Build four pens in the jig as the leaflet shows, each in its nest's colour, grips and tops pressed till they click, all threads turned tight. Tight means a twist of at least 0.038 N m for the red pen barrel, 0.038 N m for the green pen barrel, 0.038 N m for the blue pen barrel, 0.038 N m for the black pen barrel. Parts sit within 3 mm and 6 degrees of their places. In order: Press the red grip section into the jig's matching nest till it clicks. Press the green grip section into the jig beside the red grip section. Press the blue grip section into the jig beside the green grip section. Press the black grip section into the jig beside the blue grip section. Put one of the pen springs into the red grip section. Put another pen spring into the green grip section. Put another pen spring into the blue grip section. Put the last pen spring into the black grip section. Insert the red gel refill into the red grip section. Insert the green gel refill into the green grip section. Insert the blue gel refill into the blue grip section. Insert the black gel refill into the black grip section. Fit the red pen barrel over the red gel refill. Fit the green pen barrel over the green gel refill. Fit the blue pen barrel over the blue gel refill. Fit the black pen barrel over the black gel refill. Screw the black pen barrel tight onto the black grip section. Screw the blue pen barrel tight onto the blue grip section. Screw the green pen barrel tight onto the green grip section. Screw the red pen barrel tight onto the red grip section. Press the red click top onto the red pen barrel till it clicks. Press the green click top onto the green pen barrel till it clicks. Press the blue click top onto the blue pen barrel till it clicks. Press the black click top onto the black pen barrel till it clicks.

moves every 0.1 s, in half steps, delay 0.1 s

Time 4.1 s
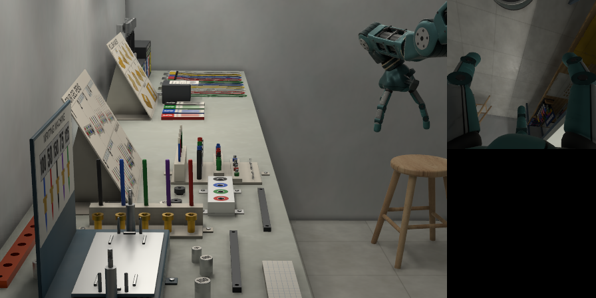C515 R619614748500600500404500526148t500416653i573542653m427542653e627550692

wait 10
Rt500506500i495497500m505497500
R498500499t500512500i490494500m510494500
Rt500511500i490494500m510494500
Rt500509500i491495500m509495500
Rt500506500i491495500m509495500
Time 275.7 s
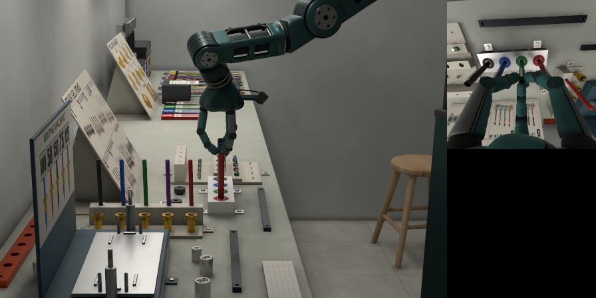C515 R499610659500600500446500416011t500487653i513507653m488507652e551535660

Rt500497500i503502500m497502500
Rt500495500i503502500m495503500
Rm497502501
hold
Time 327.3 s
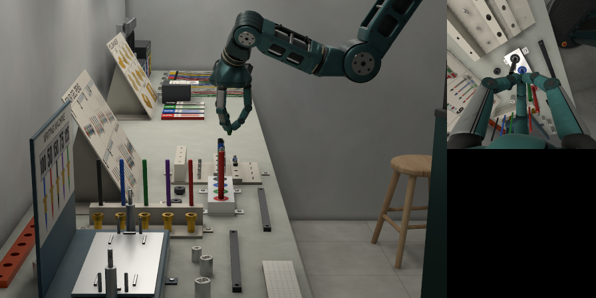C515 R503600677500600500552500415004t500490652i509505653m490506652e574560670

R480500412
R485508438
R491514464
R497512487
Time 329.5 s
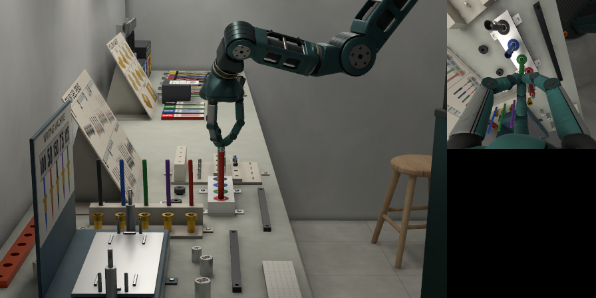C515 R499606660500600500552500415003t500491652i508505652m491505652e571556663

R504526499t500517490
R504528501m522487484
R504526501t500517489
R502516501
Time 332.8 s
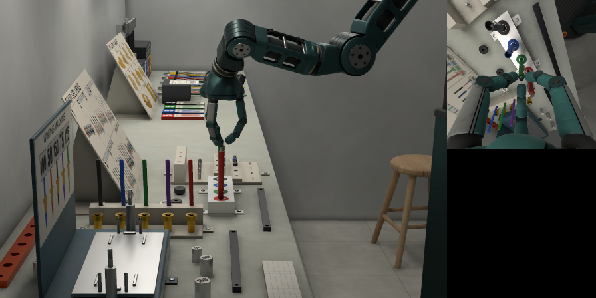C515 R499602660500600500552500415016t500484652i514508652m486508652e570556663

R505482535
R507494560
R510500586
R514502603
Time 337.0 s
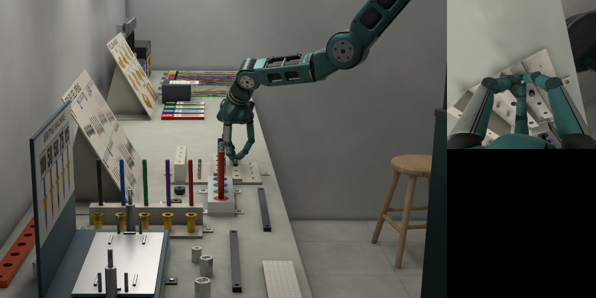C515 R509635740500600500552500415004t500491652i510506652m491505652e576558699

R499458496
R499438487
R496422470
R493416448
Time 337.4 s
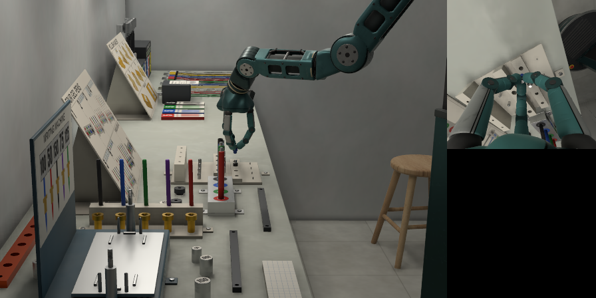C515 R509626739500600500552500415004t500491652i510506652m491505652e578560698

R489420431
R487428422
R485434415
R486438412
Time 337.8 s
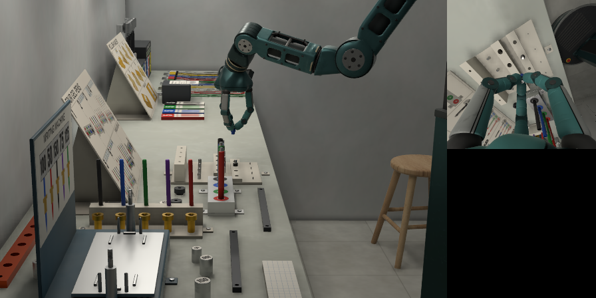C515 R506608722500600500552501415004t500491652i510506652m491505652e578562690

R486450405
R485464401
R482480396
R483492394
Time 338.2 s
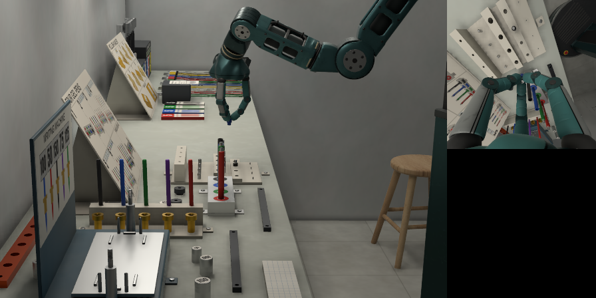C515 R503600702500600500552500415004t500491652i510506652m491505652e575561682

R483498392
R483500392
R486502403
R488502420
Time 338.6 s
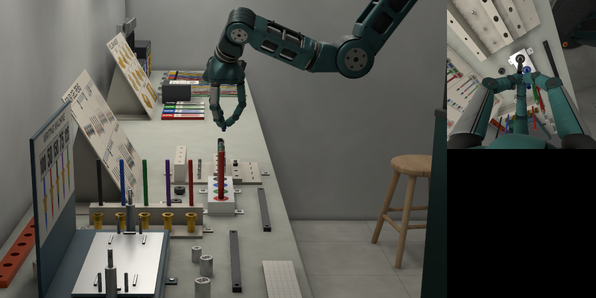C515 R500600680500600500552500415004t500491652i510506652m491505652e572559673

R492508446
R496512470
R499512489
R499506498
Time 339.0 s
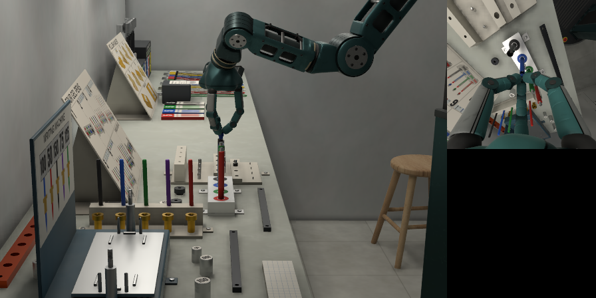C515 R498602672500600500552500415004t500491652i510506652m491505652e571558669

R500502500
R500500500i495497497m504498498
hold
hold
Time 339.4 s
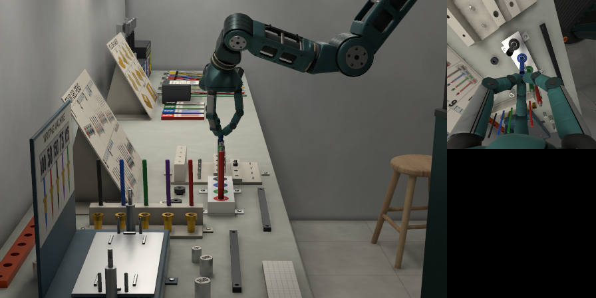C515 R498602672500600500552500415004t500491652i510506652m491505652e571558669

hold
R500502500
R500506500
R500510500
R500512500
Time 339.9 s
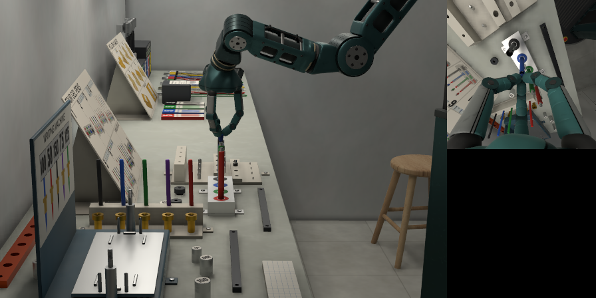C515 R498603672500600500552500415004t500491652i510506652m491505652e571558669

R502510501
R502508501
R500506500
hold
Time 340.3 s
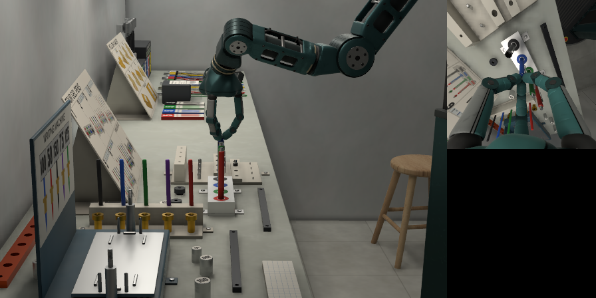C515 R498605672500600500552500415004t500491652i510506652m491505652e572558669

hold
hold
R500506500t500508496i489494494m511494494
R502516501t500514492i482489488m518490488
R504522501t500518489i478487483m523487484
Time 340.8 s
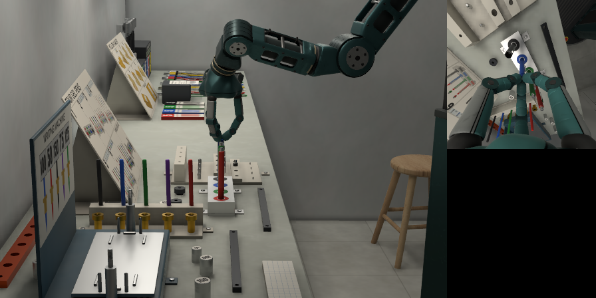C515 R498605672500600500552500415004t500491652i510506652m491505652e572558669

R506526502t500517490i478487484
R504528501m522488485
Rt500517490m522487484
R502516501t500514492i482490489m518490488
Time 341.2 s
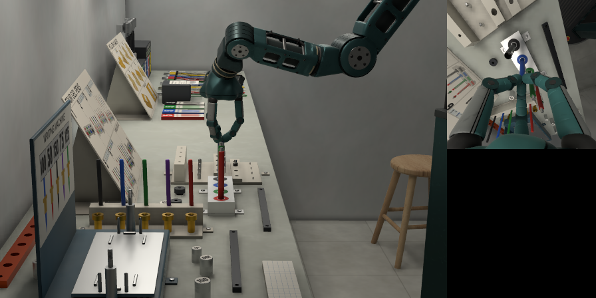C515 R498606672499600500552501415002t500493651i509505651m492505651e572558669

R502504501t500510495i487493493m513493492
R499498502t500508496i489494494m511494494
R500496500i488493493m512493493
R502496501t500510495i487492492m513492492
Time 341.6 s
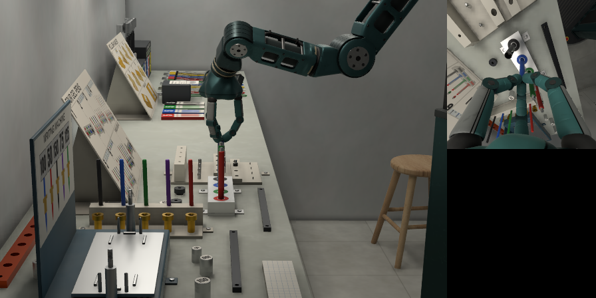C515 R498606672500600500552500415003t500492652i509505651m491505651e572558669

R502496501t500511494i486492491m515492491
Ri485491490m516491490
Rt500512493i484491489m517490489
R500500500t500513492i483490488m518490488
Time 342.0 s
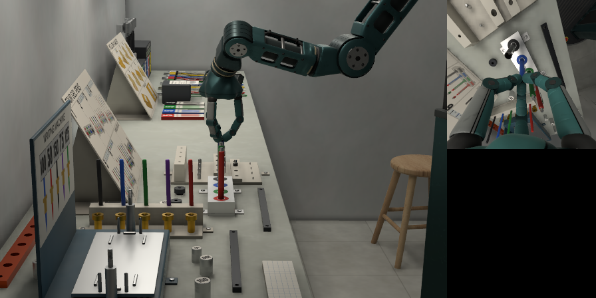C515 R498606672500600500552500415002t500492652i509505651m491505652e572558669

Rt500514492i482490488
Ri481489487m519489487
Rt500515491i480488486m520488486
Ri479488485m521488485
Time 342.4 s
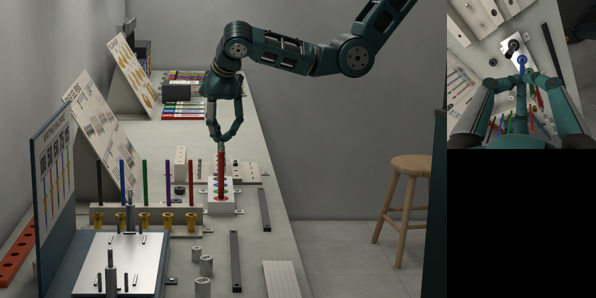C515 R498606672500600500552500415002t500493651i509505651m492505651e572558669

Rt500516490i478487484m522487484
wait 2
Rt500515491i479488485m521488485
Rt500508496i489494494m511494494
Rt500499500i499500500m501500500
Ri501500500m499500500
Rt500499500i501501500m499501500
Rt500499499i501501499m499501499
Rt500497499i502501499m498501499
Rt500497499i503502499m497502499
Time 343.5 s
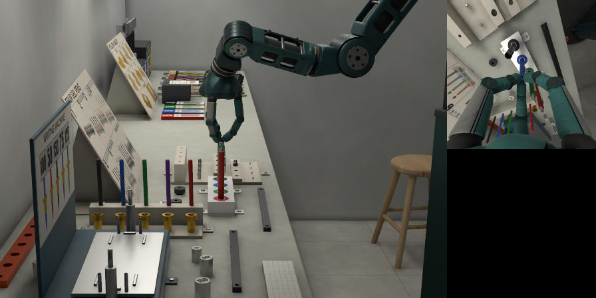C515 R498606672500600500552500415007t500490651i512507652m489506652e572558669

Ri502501500
Rt500496501i501501501m498501501
hold
R500492500t500497501m499501501
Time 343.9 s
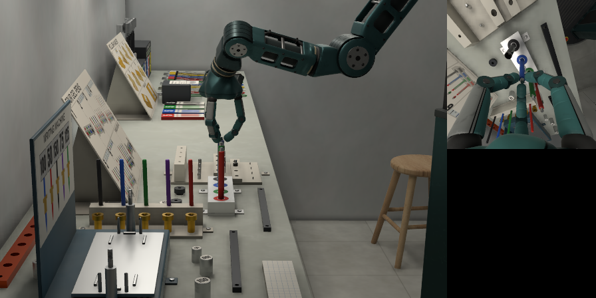C515 R498606672500600500552500415015t500485652i514508652m486508652e572558669

R500480500t500498501i500500501
R499470502
R500468506i501500500
R505476522
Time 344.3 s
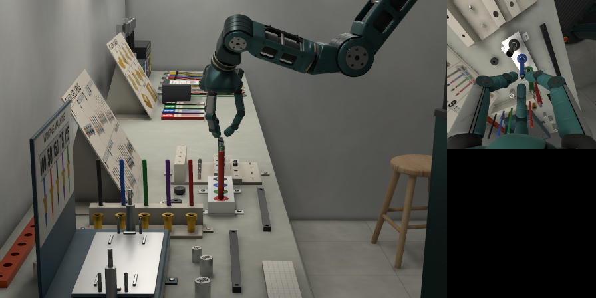C515 R498601673500600500552500415016t500483652i514508653m486508652e571558669

R509488546
R514500572
R517508593
R520522603
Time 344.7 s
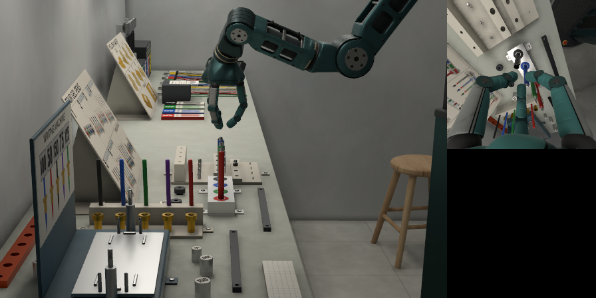C515 R501600686500600500552500415017t500483652i515508652m486508652e574560675

R520538603
R520554596
R517564591
R516570587
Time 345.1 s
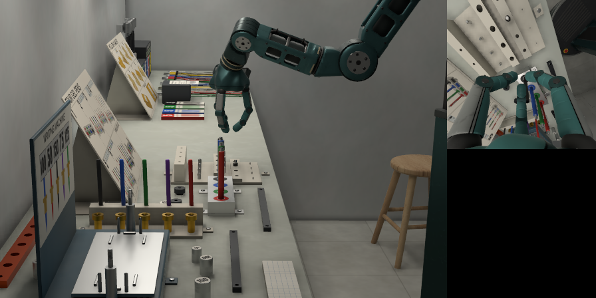C515 R505610706500600500552499415017t500483652i515508652m486508652e579563683

R517572585
R515570583
R514570578
R510558563
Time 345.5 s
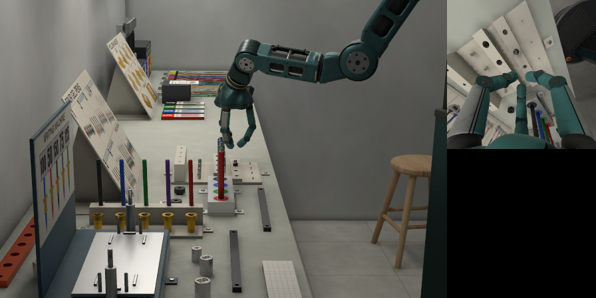C515 R508625723500600499552499415017t500483652i515508652m486508652e580563690

R508540539
R503522519
R502510507
hold
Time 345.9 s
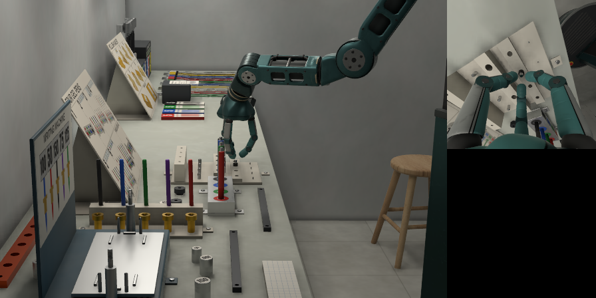C515 R509631729500600500552500415017t500483652i515508652m486508652e580562693

hold
hold
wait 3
R499502498
hold
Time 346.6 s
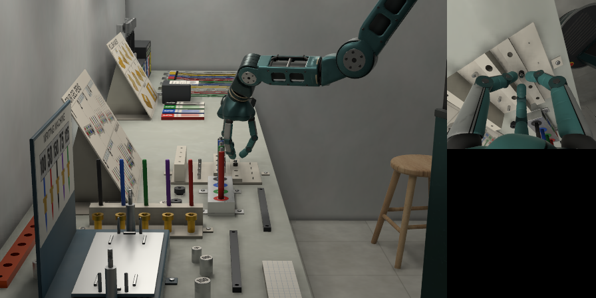C515 R509631729500600500552500415017t500483652i515508652m486508652e580562692

R500500500
hold
hold
R500508500
R500514500
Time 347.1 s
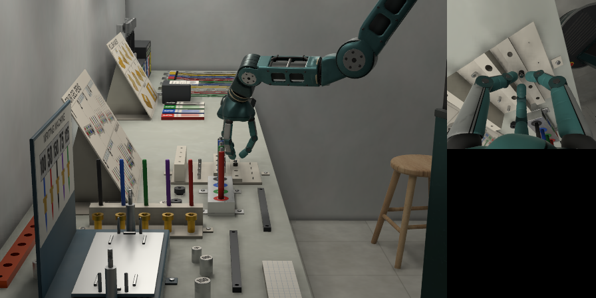C515 R509632729500600500552500415017t500483652i515508652m486508652e580562692

R500518500
R500518500t500503500i498499500m502499500
R500512500t500505500i496498500m504498500
R500506500t500505500
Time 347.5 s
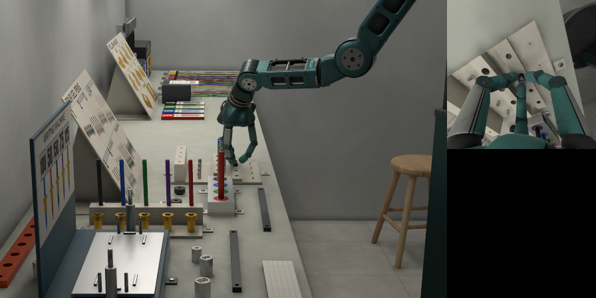C515 R509635729500600500552500415013t500486652i513508652m487507652e579562693

Rt500505500i496498500m504498500
R500502500t500505500i496498500m504498500
Rt500501500i496498500m504498500
R500502500t500502499i498499499m502499499
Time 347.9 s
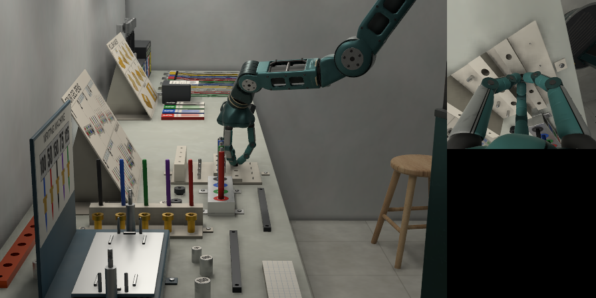C515 R509635729500600500552500415006t500490653i511506653m490506653e579562693

R500504500t500505497i494497496m505497496
hold
R500504500m505497497
hold
hold
